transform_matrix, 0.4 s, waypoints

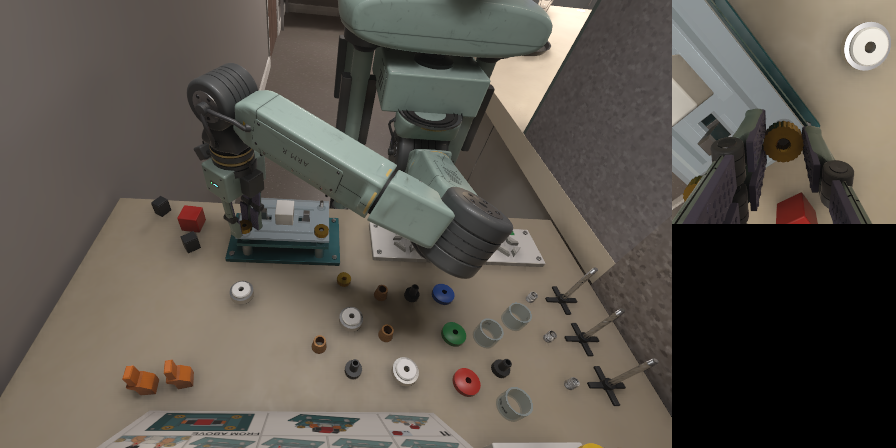R 428 -356 97, 0 0 -100, 80 -61 0, 26. Base. Camera 862 -238 571, -68 8 -73, 2 100 9
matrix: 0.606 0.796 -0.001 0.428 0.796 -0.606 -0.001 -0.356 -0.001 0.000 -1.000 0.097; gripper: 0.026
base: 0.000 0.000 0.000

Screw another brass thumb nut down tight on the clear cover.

matrix: 1.000 0.028 -0.001 0.428 0.028 -1.000 -0.001 -0.355 -0.001 0.001 -1.000 0.097; gripper: 0.018
